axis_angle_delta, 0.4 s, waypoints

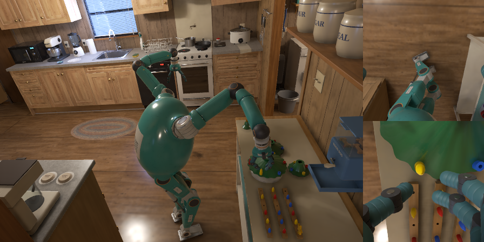R 347 -513 133, 12 2 -99, 93 -36 10, 25, tips 0 -20 145, 12 26 147, -12 17 145. L 237 525 270, 0 0 -100, 89 -46 0, 126, tips 0 75 145, 12 -74 147, -12 -74 147. Base. Camera -233 -1244 1000, 22 82 -53, 94 -32 -12

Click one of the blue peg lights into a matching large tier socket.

right position: 5.1 -14.5 -6.1; rotation: -0.05 0.58 -0.81 11.3; gripper: 3.1; thumb: 0.0 -0.4 0.1; index: 0.0 -0.3 0.0; middle: 0.0 0.7 0.2
left position: 0.0 -0.1 0.0; rotation: 0.12 0.99 -0.10 0.1
